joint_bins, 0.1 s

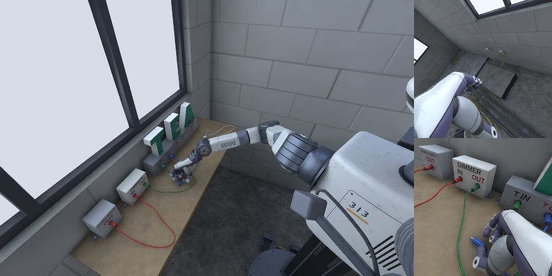R joints -57 38 49 99 77 -35 19, 263 -629 813, 35 31 -88, 64 -77 -2, 10, tips 18 29 106, 18 65 108, 7 43 74, -10 40 66, -22 40 59. L joints 119 19 -80 108 86 -100 88, 451 -13 1244, 0 0 -100, -100 0 0, 96, tips 15 12 123, 21 -106 124, 4 -106 125, -13 -107 122, -28 -104 102. Torso joints 714. Base. Camera 517 -78 1593, -47 -61 -64, -79 61 0

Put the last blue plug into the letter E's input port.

132 126 126 127 125 127 127 28 128 128 128 128 128 128 128 128 128 128 128 128 128 128 128 128 128 128 128 128 128 128 255 128 128 128 128 128 128 128 128 128 128 128 128 128 128 128 127 128 128 128
